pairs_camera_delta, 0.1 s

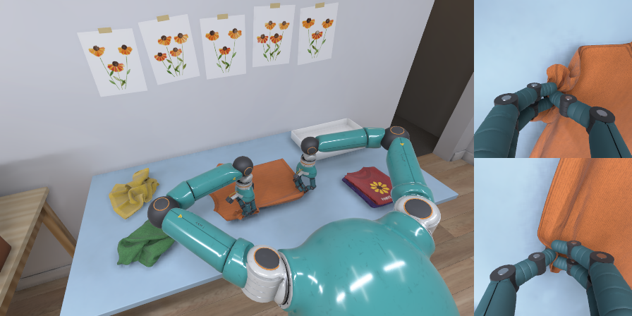R 301 138 1124, 6 79 60, -71 -39 58, 0, tips 0 -5 141, 12 6 144, -12 5 144. L 34 214 1009, 6 79 61, -59 -46 66, 0, tips 0 4 141, 12 -3 143, -12 -7 144. Base. Camera 843, -6 -80 -60

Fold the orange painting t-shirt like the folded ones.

R: position x=-2 y=-9 z=+0 rotation rx=+0.3 ry=+4.4 rz=+3.3 grip=+1 thumb thumb_x=+0 thumb_y=+22 thumb_z=-14 index index_x=+0 index_y=-18 index_z=-9 middle middle_x=+0 middle_y=-19 middle_z=-10 | L: position x=-5 y=-17 z=+3 rotation rx=+0.2 ry=+3.2 rz=+2.4 thumb thumb_x=+0 thumb_y=-21 thumb_z=-15 index index_x=+0 index_y=+16 index_z=-9 middle middle_x=+0 middle_y=+21 middle_z=-10 | base forward=+0 left=+0 turn_left=+0.0
